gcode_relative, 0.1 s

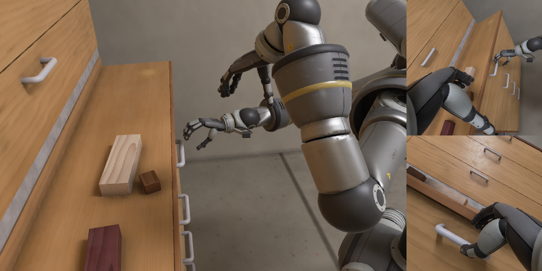R 715 294 197, 31 72 -62, 46 46 76, 41, tips 13 12 105, 18 66 106, 4 66 105, -10 67 102, -23 69 92. L 433 412 481, 0 0 -100, -100 0 0, 81, tips 13 10 103, 18 -89 104, 3 -90 105, -11 -90 102, -24 -88 86. Camera 77 968 796, 56 -64 -53, -77 -64 -5

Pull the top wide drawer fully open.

T1 G91 G1 X3.3 Y2.6 Z-3.6 A0.0 B0.0 C0.0 S41.9
